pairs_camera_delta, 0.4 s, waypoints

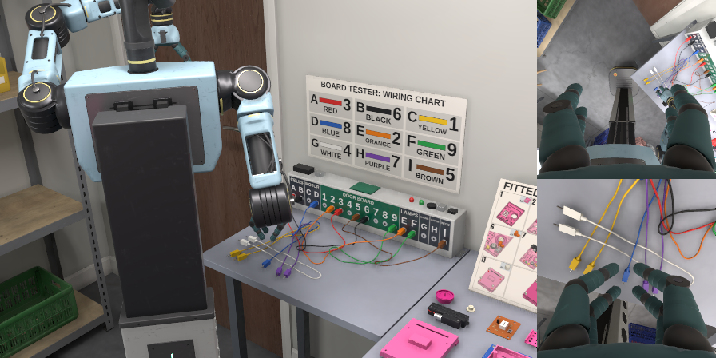R 3 155 1751, 5 91 41, 95 8 -31, 17, tips 19 -17 131, 19 17 131, -19 16 131, -19 -16 131. L -284 -303 1726, 5 91 40, 99 -9 8, 112, tips 19 66 131, 19 -66 131, -19 -66 131, -19 66 131. Base. Camera 936, -5 -91 -40

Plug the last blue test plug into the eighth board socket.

R: position x=-10 y=+17 z=-22 rotation rx=+0.8 ry=+14.6 rz=+6.4 index index_x=+0 index_y=+0 index_z=+0 middle middle_x=+0 middle_y=+0 middle_z=+0 ring ring_x=+0 ring_y=+0 ring_z=-1 | L: position x=+0 y=+0 z=+1 rotation rx=+0.1 ry=+0.0 rz=+0.0 | base forward=+0 left=+0 turn_left=+0.0
